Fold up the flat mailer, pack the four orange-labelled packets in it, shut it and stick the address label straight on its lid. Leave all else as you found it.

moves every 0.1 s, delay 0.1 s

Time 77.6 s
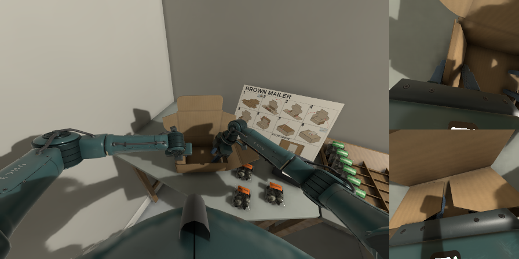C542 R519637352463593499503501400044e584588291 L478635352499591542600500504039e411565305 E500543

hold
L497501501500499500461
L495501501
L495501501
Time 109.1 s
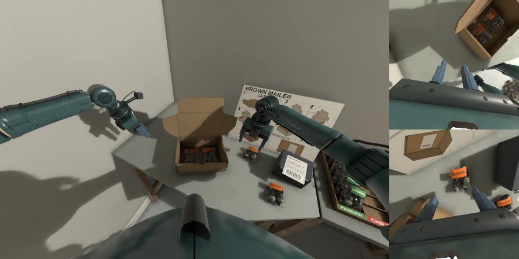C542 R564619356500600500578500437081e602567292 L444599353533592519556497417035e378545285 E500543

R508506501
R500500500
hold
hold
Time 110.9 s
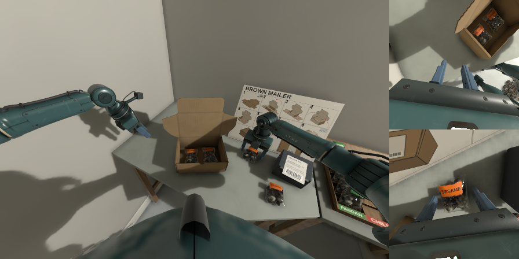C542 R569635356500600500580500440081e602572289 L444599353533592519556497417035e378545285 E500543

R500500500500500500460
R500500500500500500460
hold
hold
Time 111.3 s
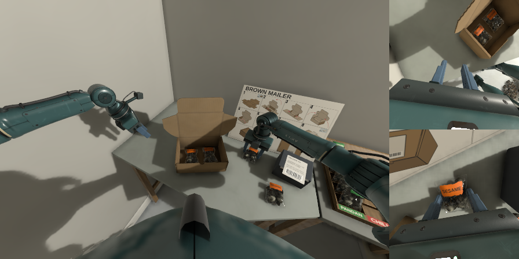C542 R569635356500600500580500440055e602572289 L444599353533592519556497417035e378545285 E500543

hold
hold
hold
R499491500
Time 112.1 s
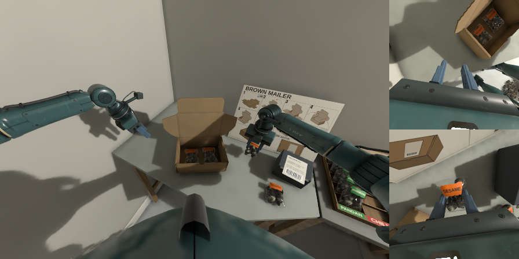C542 R567624356500600501580500440038e604569290 L444599353533592519556497417035e378545285 E500543

R499487500
R500497500
hold
hold
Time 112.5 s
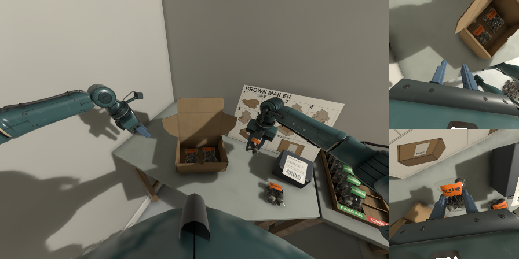C542 R567619356500600500580500440038e605566290 L444599353533592519556497417035e378545285 E500543

hold
R478489499500490500500
R455479498500480500500
R445479498500478500500
R444485497500480500500
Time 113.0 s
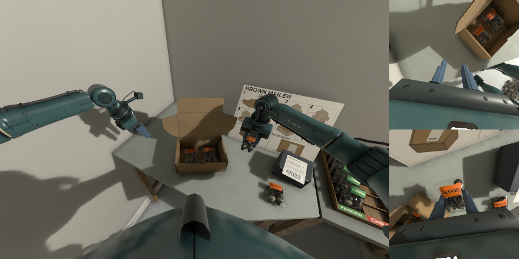C542 R557614355500600500588500453038e601566294 L444599353533592519556497417035e378545285 E500543

R443492497500482500500e467504521
R442498497500484500500
R442501497499485501500
R442501497500486501500
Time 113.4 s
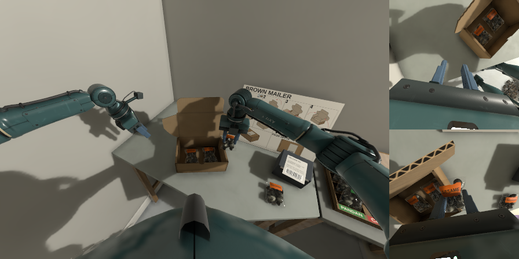C542 R532610354501600500598499479038e587566303 L444598353533592519556497417035e378544285 E500543

R443502497500487500500
R444503497500489500500
R451505497500491500500
R461509498501494501500
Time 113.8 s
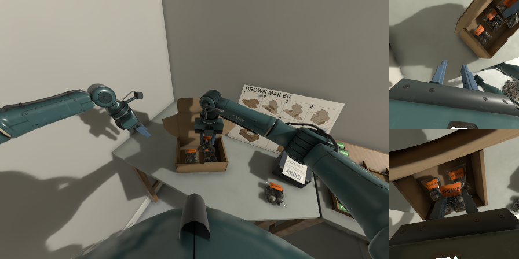C542 R507611352500600500600500498038e568566310 L444598353533592519556497417035e378544285 E500543

R474518499501497501500e477509499
R486528499500499500500
R494534500
R498533500
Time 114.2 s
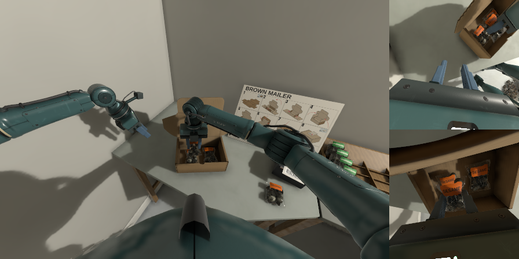C542 R495619351500600500600500504038e557569310 L444598353533592519556497417035e378545285 E500543

R499520500
R499506500
hold
hold
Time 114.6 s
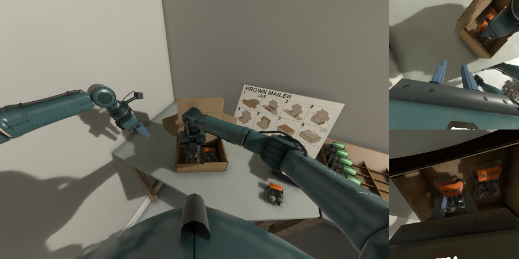C542 R494628352500600500600500504038e556572309 L444599353533592519556497417035e378545285 E500543

hold
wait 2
R500500500500500500540
R500500500500500500540
R500500500500500500540
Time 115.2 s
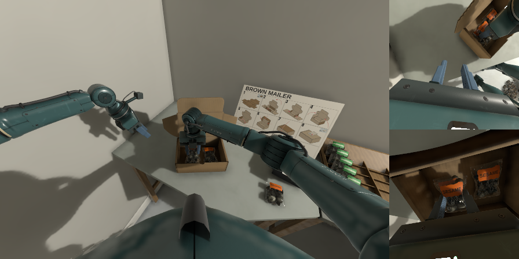C542 R494628351500600500600500504045e556572309 L444599353533592519556497417035e378545285 E500543

R500500500500500500533
hold
hold
hold
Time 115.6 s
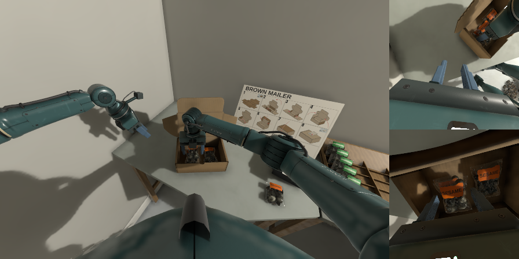C542 R494628351500600500600500504081e556572309 L444599353533592519556497417035e378545285 E500543

hold
R500499501
R500484500
R501466500
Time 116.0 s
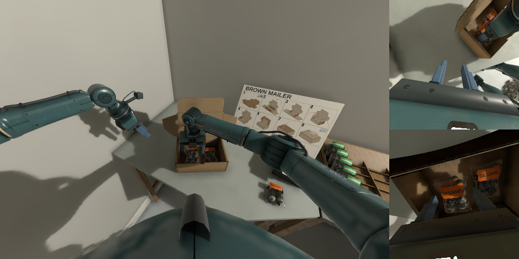C542 R494627351500600500600500504082e556572309 L444599353533592519556497417035e378545285 E500543

R510461497500501500500
R522468493500502500500
R537478489500503500500e538500495
R550486485499504500500e548504488
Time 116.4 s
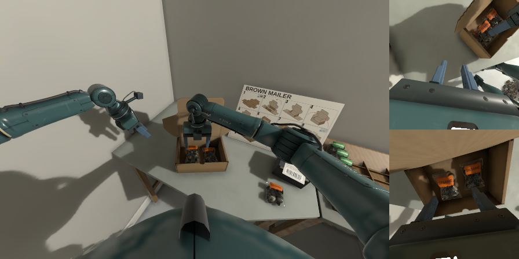C542 R500612349500600501600500503082e562566311 L444599353533592519556497417035e378544285 E500543

R556492481499505500500e553504483
R557494479499505500500
R556497478499506500500
R555500476499507500500
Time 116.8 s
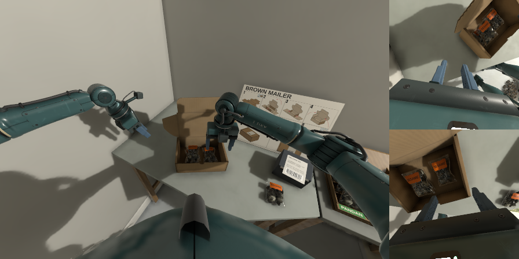C542 R525608341500600500600500495082e585567304 L444598353533592519556497417035e378544285 E500543

R554504473500507499500
R553506471500507499500
R551509469499507500500
R550513468499508500500
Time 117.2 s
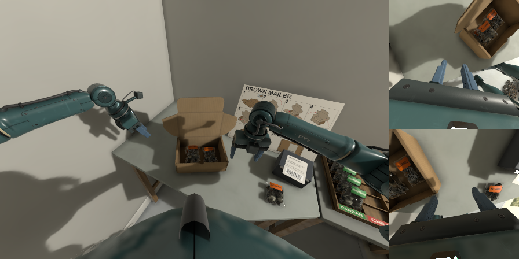C542 R548610330500600501599500485082e607566289 L444598353533592519556497417035e378544285 E500543

R548516467499509500500
R545519466499509500500
R543522464500509500500
R540523465500509500500
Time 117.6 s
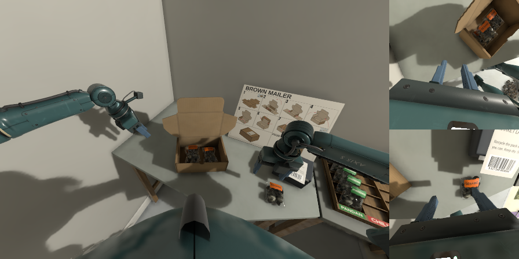C542 R569617315500600500596500472082e623560267 L444598353533592519556497417035e378544285 E500543

R527515476500506499500
R511506491
hold
R499500500499500500500
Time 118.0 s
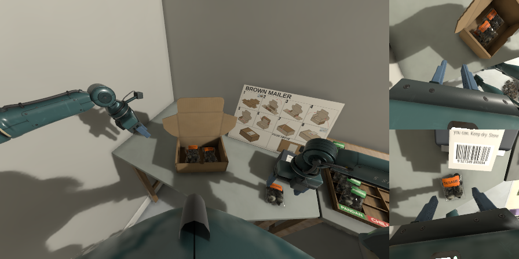C542 R578623307500600501594500465082e629552254 L444598353533592519556497417035e378544285 E500543

hold
R500501501
R500512501500501500500
R499525501500502500500
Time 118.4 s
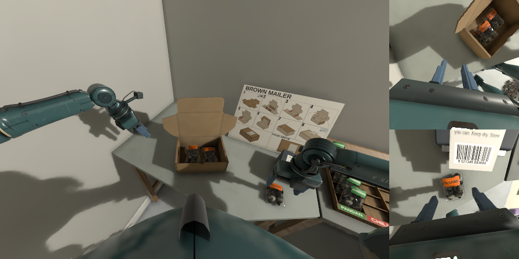C542 R578623307500600500594500465082e629552254 L444598353533592519556497417035e378544285 E500543

R499530501500502500500
R500526500
R500516500
R500506500
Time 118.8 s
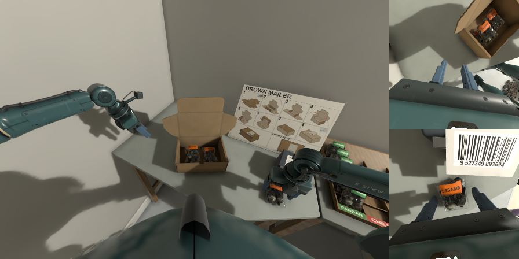C542 R578635307500600500593500463082e627557256 L444598353533592519556497417035e378544285 E500543

hold
hold
R500499500500500500460
R500499500500500500460
R500500500500500500460
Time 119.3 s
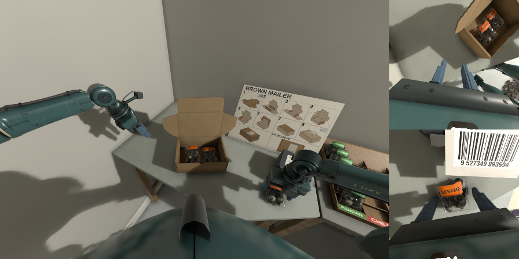C542 R578636307500600500593500463079e627557256 L444598353533592519556497417035e378544285 E500543

R500500500500500500468
hold
hold
hold
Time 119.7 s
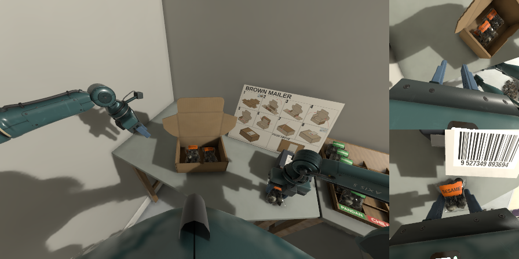C542 R578636307500600500593500463043e627557256 L444598353533592519556497417035e378544285 E500543

hold
R500499500
R496488497
R492473493
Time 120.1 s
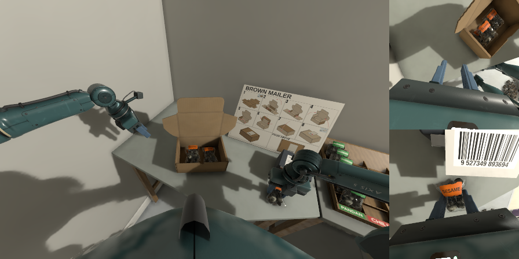C542 R578635307500600500593500463038e627557256 L444598353533592519556497417035e378544285 E500543

R491464493
R492464496
R495476498
R498491499
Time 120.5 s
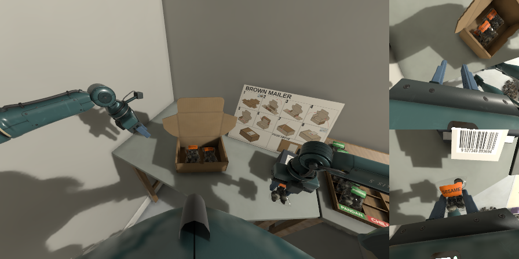C542 R574622305500600500593500463038e629553255 L444598353533592519556497417035e378544285 E500543

hold
hold
hold
hold
hold
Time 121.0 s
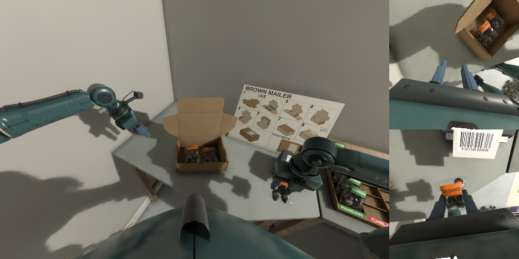C542 R574619304500600500593500463038e629552255 L444598353533592519556497417035e378544285 E500543

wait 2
R483492513500497500500
R466484527500493500500
R458483533500492500500
R459486532500492500500
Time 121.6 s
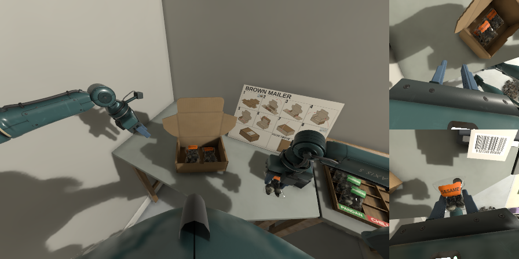C542 R566616310500600500595500467038e625558263 L444598353533592519556497417035e378544285 E500543

R459488533500492500500
R459491534500491500500
R459495534501491500500
R459499535501491500500
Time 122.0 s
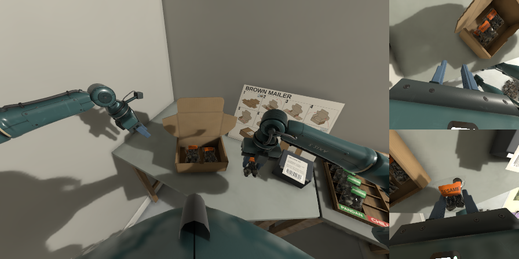C542 R548611324500600499598500479038e610567284 L444598353533592519556497417035e378544285 E500543

R460501536500491500500
R460502536500491501500
R461502537501491501500
R462504535501491500500
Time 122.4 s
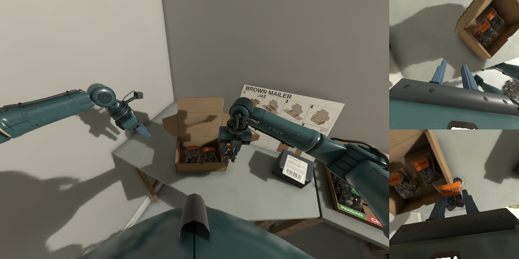C542 R530610340500600499600500493038e592569299 L444598353533592519556497417035e378544285 E500543

R467507527501493500500
R474511518501496501500
R483520509501498501500
R491528503
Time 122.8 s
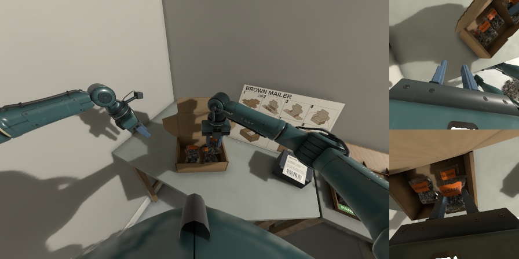C542 R516613351500600500600500504038e576568307 L444598353533592519556497417035e378544285 E500543

R495532500
R498531500
R499519500
hold
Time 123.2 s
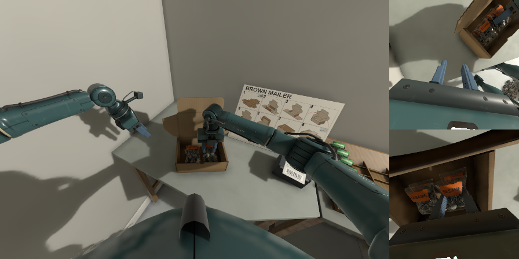C542 R513626352500600500600500504038e572572306 L444598353533592519556497417035e378544285 E500543

R500500500
hold
hold
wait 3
R500500500500500500521
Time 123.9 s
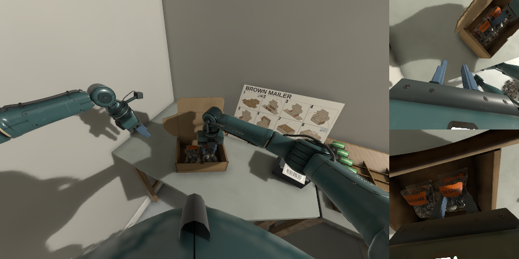C542 R513628352500600500600500504038e572573306 L444598353533592519556497417035e378544285 E500543

hold
hold
hold
R500497500
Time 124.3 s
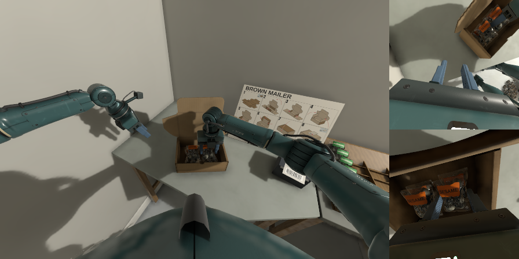C542 R513628352500600500600500504059e572573306 L444598353533592519556497417035e378544285 E500543

R500481500
R501464500500501500500
R507453500501507503500e513487502
R515451501502514507500 L503498502500502501500
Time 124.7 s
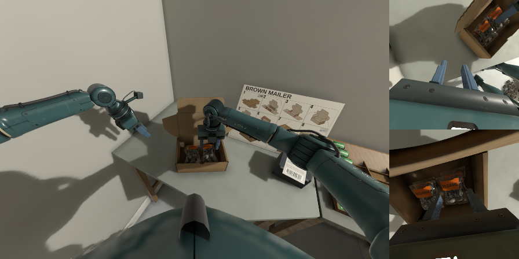C542 R513617352499600501600501502059e573569307 L444598353533592519556497417035e378544285 E500543

R524455502503522511500 L516487512499512504500e519492523
R529460502503528512500 L531475523498523507500e537485540
R531466503500531512500 L539470529497528509500
R530470505495531511500 L538470528497528509500
